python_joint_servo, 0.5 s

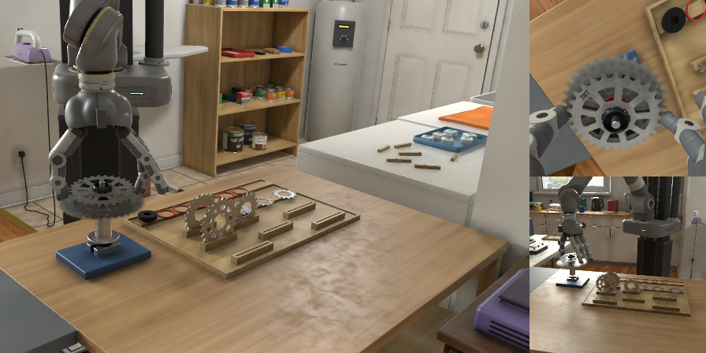R joints 0 33 -1 101 -10 52 -110, 621 4 150, 3 4 -100, -6 100 3, 113, tips 0 -72 176, 30 100 174, 0 65 178, -30 101 173. Torso joints 786. Base. Camera 1655 -3 529, -91 27 -32, 26 96 7
arm.servo_j([-0.002, 0.582, -0.017, 1.763, -0.173, 0.901, -1.926])
arm.gripper.move(0.113)
arm.move_thumb(0.000, -0.072, 0.176)
arm.move_index(0.030, 0.100, 0.174)
arm.move_middle(0.000, 0.065, 0.178)
arm.move_ring(-0.030, 0.101, 0.173)
torso.move(0.786)
base.move(0.000, 0.000, 0.000)

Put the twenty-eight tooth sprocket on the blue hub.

arm.servo_j([-0.001, 0.594, -0.015, 1.766, -0.168, 0.883, -1.921])
arm.gripper.move(0.098)
arm.move_thumb(0.000, -0.066, 0.176)
arm.move_index(0.030, 0.101, 0.174)
arm.move_middle(0.000, 0.057, 0.178)
arm.move_ring(-0.030, 0.101, 0.174)
